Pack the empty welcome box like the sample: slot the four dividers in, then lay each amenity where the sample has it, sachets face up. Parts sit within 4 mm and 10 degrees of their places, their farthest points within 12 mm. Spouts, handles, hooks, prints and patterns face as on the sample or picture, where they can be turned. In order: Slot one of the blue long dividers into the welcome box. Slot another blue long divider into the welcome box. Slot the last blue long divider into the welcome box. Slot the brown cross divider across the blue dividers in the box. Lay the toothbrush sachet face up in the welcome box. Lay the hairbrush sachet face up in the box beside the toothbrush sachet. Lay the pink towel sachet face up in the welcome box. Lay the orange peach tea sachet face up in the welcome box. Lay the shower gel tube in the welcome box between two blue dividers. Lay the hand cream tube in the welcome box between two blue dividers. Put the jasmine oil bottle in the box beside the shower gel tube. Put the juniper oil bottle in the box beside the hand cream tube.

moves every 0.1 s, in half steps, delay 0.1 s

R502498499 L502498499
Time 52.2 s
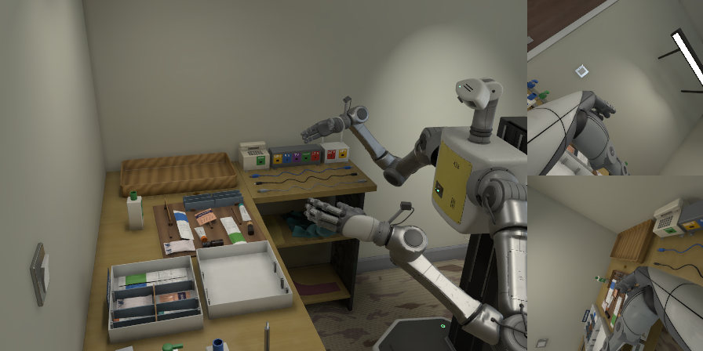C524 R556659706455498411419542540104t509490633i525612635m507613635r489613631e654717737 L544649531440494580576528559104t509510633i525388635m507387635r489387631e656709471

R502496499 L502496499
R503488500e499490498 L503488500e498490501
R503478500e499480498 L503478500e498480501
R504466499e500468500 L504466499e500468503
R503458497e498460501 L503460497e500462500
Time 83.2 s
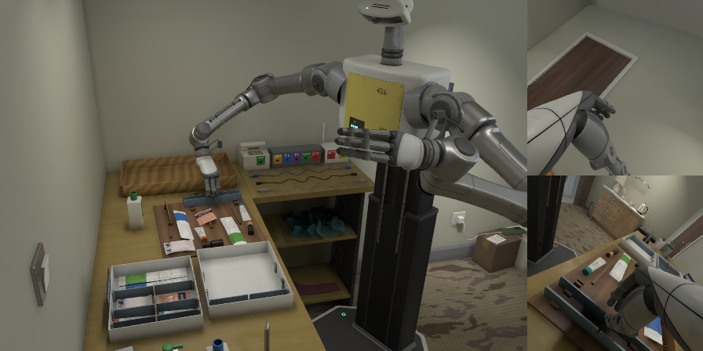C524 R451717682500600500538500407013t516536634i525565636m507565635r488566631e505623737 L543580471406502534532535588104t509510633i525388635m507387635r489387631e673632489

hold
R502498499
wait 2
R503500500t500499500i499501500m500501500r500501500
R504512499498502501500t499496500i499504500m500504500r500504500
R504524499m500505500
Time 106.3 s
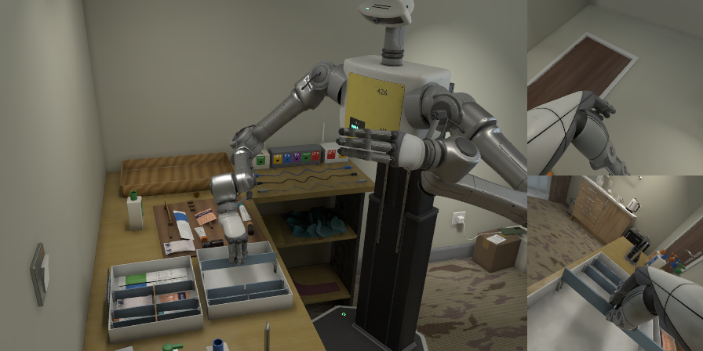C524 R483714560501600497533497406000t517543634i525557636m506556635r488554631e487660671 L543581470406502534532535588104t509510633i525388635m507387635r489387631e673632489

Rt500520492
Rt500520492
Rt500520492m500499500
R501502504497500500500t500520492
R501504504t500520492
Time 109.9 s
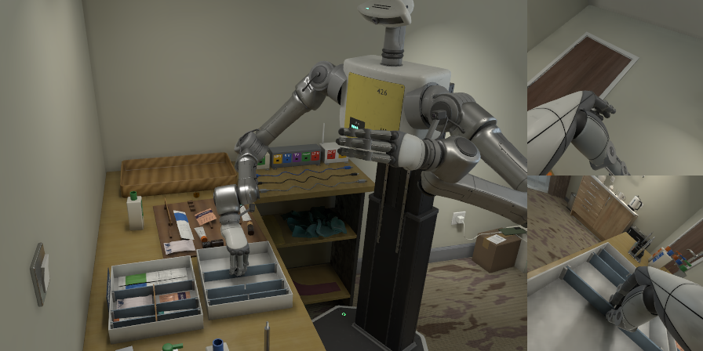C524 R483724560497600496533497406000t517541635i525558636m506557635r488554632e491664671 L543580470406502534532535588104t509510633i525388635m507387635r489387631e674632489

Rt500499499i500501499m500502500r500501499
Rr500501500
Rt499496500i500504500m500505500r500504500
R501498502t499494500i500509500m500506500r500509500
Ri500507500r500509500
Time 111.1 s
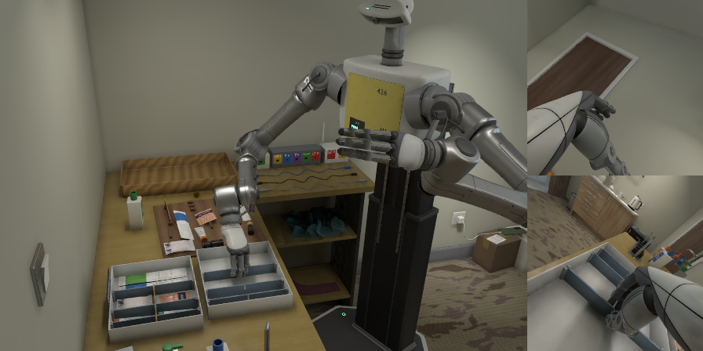C524 R483725560497600496533497406013t516536634i525565635m506565635r488566631e491664671 L543581470406502534532535588104t509510633i525388635m507387635r489387631e674632489

R498448507t499496500i500504500m500505500
R486428521500508500500i500504500
R473426543500516500500
R450450572499528498500t500499500
R432478594500536497500
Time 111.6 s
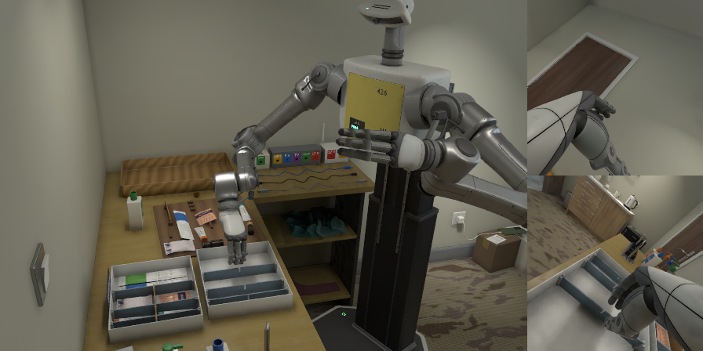C524 R479711566496600496526497403021t516532634i525569635m506570635r488570631e488659680 L543581470406501534532535588104t509510633i525388635m507387635r489387631e674632489

R424498606500542497500
R422500607502544499500
R422500607500546500500
R422500607500546500500
R424500606502548499500e538496562
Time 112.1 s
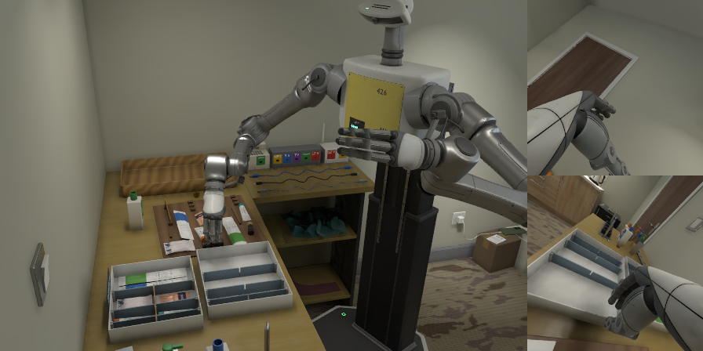C524 R460709592497600497488496401022t515532634i525569635m506570635r488570631e495655703 L543580470406502534532535588104t509510633i525388635m507387635r489387631e673632489

R422500607502548499500
R424500606502548499500
R422500607502548499500
R424500606500548500500
R422500604500546500500
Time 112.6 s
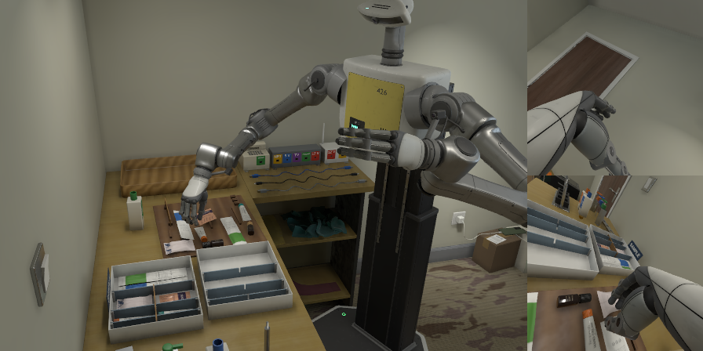C524 R440709619498600498448498415022t515532634i525569635m506570635r488570631e503653715 L543580470406502534532535588104t509510633i525388635m507387635r489387631e673632489

R424502606502546499500
R422500607502546499500
R422500607502546499500
R422500604502546499500
R426502602503544500500
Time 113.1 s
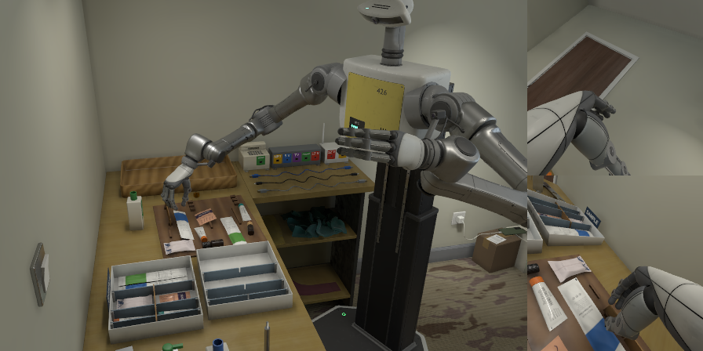C524 R420710646500600499418499442022t515532634i525569635m506570635r488570631e507652720 L543580471406502534532535588104t509510633i525388635m507387635r489387631e673632489

R434508593503538500500
R457524561501524502500
R480538526501512502500
R497530505
R502512499
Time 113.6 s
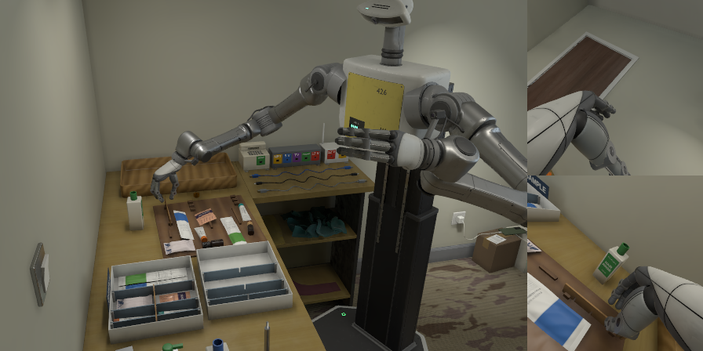C524 R408715662500600499407500463022t515532634i525569635m506570635r488570631e507654717 L542580471406502534532535588104t509510633i525388635m507387635r489387631e673632489

hold
hold
hold
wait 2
R502498499
hold
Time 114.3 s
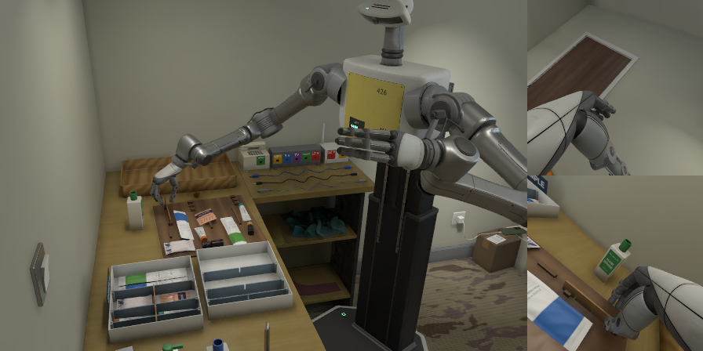C524 R408716662500600500407500463022t515532634i525569635m506570635r488570631e507655717 L543580471406502534532535588104t509510633i525388635m507387635r489387631e673632489

R503498500
hold
R503498500
R501504502t500503500i500497500m500497500r500497500
R501514504t501504500i500495500m500496500r500495500
R501526504m500496500
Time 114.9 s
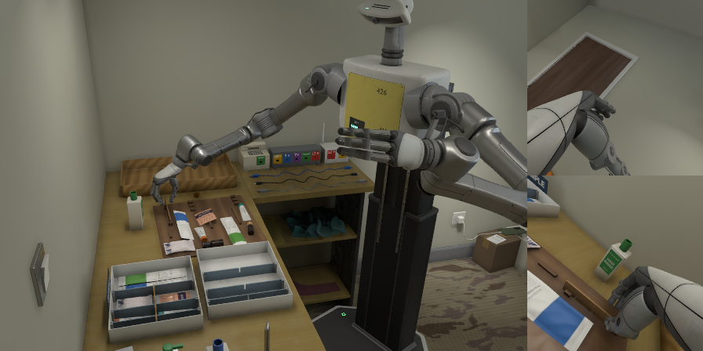C524 R408717662500600500407500463017t516534634i525567635m506568635r488567631e507655716 L543580471406502534532535588104t509510633i525388635m507387635r489387631e673632489

R503532503t501504500i500495500m500496500r500495500
R503530500i500495500m500496500r500495500
R503520500t500503500i500495500m500496500r500495500
R501510502t500503500i500495500m500496500r500495500
R501502502t501503500i500495500m500496500r500495500
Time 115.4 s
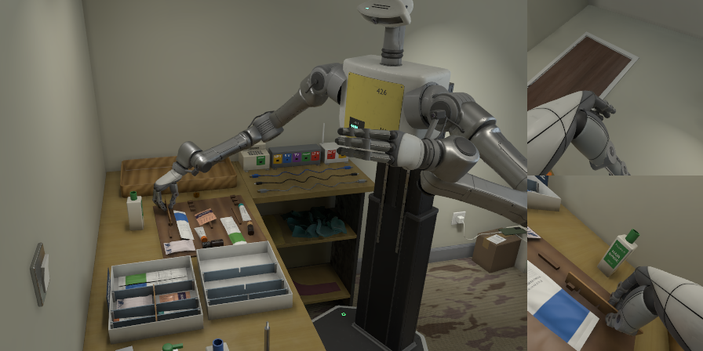C524 R408724662500600500407500463006t517539634i525560636m506562635r488560631e508658714 L543580471406502534532535588104t509510633i525388635m507387635r489387631e673632489

Rt501503500i500495500m500496500r500495500
Rt501503500i499499499m500495500
Rt500502500i499500499m500496500
Rt500506498i498493498m500499499r500497500
Rt501514495i498488497m500498498
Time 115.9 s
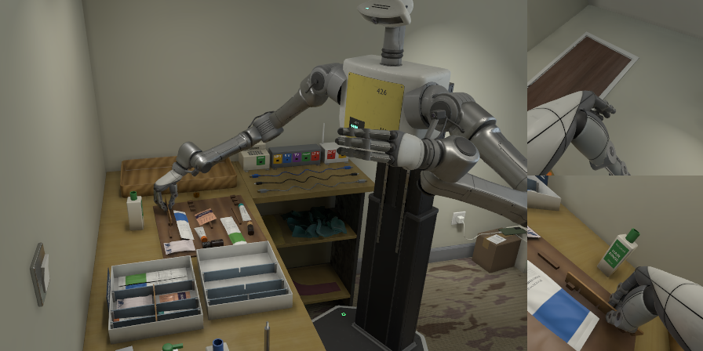C524 R408724662499600500407499463001t517541634i525558636m506557635r488555632e507658714 L543580471406502534532535588104t509510633i525388635m507387635r489387631e673632489

Rt502520492i498485495m500496497r501497498
Rt502519492r501496498
R503486500t502520492i497486494m499495498
R503460500t502520492r500497499
R504434499t502520492
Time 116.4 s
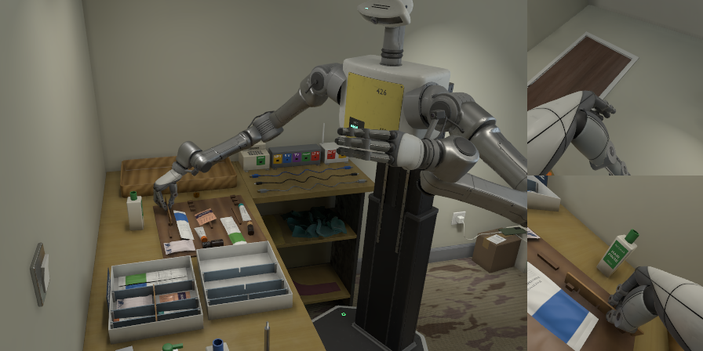C524 R408721662499600500407499463000t517542634i526556636m506556634r489554631e507657715 L542580471406502534532535588104t509510633i525388635m507387635r489387631e673632489

R506418498t502520492m500497498
R515418480t502520492
R532430454t502520492r500496498
R550456426499502498500t502520492m500497499
R564480407t502520492
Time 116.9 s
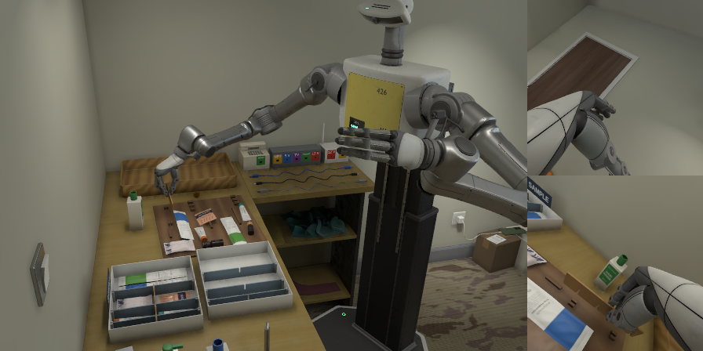C524 R414703654499600500407499463000t517542634i526556636m506556634r489554631e507653718 L543580471406502534532535588104t509510633i525388635m507387635r489387631e673632489

R572496398t502520492
R573500394500502500500t502520492
R573500394t502520492
R573500394t502520492
R572500395500502497500t502520492
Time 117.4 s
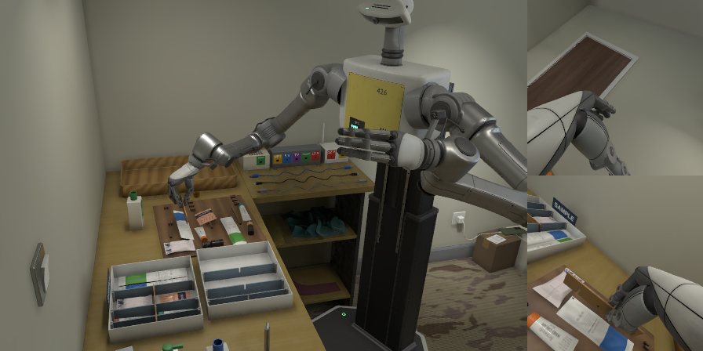C524 R432703627499600500406499465000t517542634i526556636m506556635r489554631e510666706 L543580470406502534532535588104t509510633i525388635m507387635r489387631e673632489

R573502397t502520492
R573502397t502520492
R572500395500502500500t502520492e502536421
R572500395t502520492
R573500397t502520492
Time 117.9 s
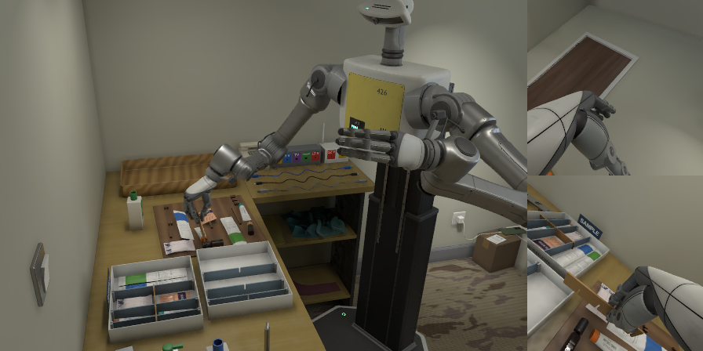C524 R450703600500600500406500467000t517542634i526556636m506556635r489554631e511676686 L543581470406502534532535588104t509510633i525388635m507387635r489387631e673632489

R573500397499502498500t502520492
R570500396t502520492
R570500396t502520492e513516405
R572500398t501520492e513510405
R572500398500502500500t501520492e519508402
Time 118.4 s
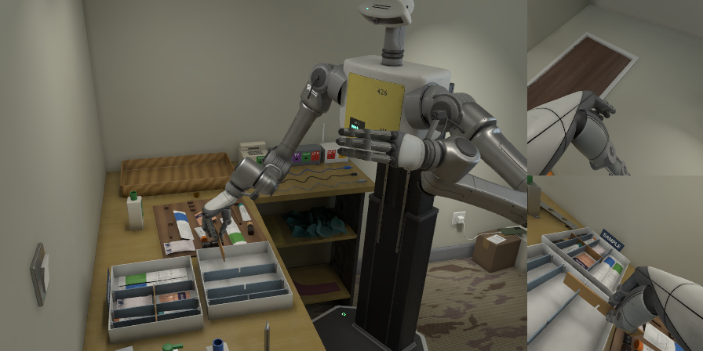C524 R469704572500600500405500468000t517542634i526556636m506556635r489554631e515682662 L543581470406502534532535588104t509510633i525388635m507387635r489387631e673632489

R572500398t501520492e525504400
R572500398499502498500t501520492e510492407
R568502403t501520492e497484414
R553514426t501520492e501488435
R530530460t501520492e509498467
